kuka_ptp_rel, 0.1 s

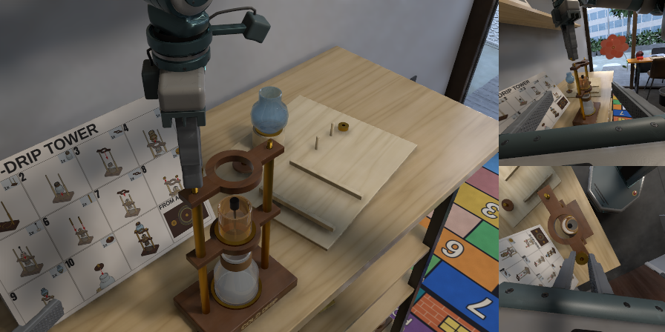R joints 104 -1 -98 85 -75 83 -138, 553 136 1163, 0 0 -100, -68 73 0, 27. L joints -2 67 -6 98 151 -69 87, 484 358 1112, 19 -98 -10, -98 -19 0, 128. Torso joints 839. Camera 189 480 1611, 46 -59 -67, -78 -62 1

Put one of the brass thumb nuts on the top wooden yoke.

R: GRIP(0.0)
